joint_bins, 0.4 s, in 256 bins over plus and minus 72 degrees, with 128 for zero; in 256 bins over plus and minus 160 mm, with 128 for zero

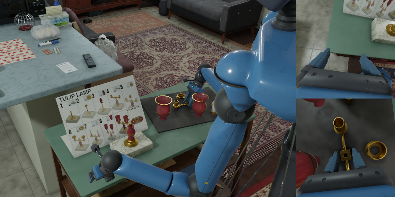R joints 39 26 66 24 -93 87, 526 -446 747, 23 33 -91, 83 -57 0, 41. L joints 25 5 106 27 -88 133, 533 327 819, 51 -27 -82, -45 -89 2, 94. Torso joints 618. Base. Camera -124 999 1783, 46 -71 -54, -84 -55 0

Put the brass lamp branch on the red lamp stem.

128 128 129 128 128 128 0 128 128 128 128 128 128 255 128 128 128 128
